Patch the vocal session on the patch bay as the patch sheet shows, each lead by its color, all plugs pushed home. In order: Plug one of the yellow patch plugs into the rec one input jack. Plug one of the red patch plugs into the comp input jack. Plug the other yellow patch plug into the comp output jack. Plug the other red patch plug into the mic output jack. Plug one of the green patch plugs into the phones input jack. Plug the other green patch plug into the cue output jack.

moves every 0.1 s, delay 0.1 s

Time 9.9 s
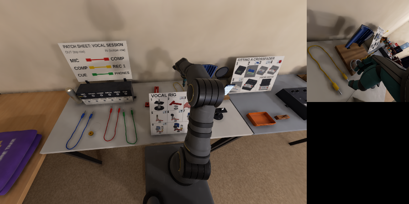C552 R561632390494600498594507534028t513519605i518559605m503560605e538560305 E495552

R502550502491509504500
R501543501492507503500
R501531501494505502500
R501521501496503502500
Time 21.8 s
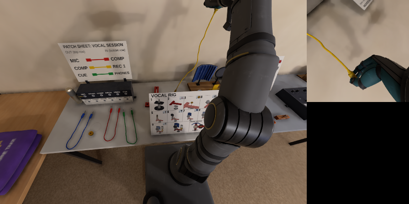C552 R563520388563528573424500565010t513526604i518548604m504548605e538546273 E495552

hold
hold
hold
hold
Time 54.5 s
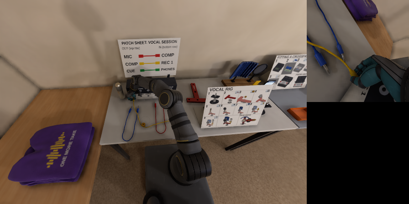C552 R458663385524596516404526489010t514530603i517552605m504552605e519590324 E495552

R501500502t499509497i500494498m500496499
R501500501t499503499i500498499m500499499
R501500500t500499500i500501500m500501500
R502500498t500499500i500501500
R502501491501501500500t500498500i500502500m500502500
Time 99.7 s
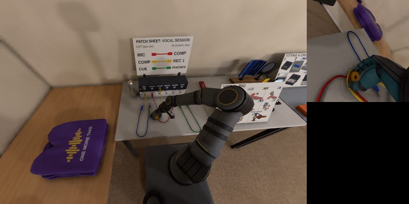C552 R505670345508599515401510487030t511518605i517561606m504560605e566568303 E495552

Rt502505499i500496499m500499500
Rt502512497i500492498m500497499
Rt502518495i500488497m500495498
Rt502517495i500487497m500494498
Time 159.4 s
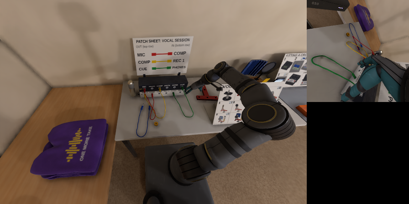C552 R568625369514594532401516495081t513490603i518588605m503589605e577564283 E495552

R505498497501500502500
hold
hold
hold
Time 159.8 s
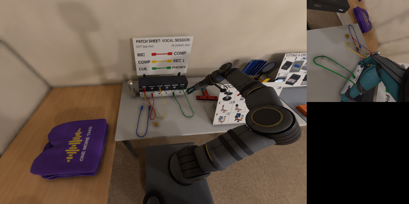C552 R570624368511593534401514495081t513489603i518589604m503589605e579565280 E495552

hold
hold
hold
hold
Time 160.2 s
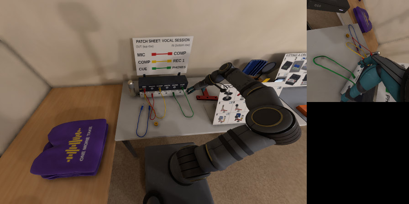C552 R570624368511594534401514495081t513489603i518589604m503589605e579565280 E495552

hold
hold
hold
hold
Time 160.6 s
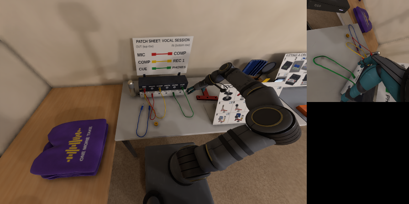C552 R570624368511594534401514495081t513489603i518589604m503589605e579565280 E495552

done
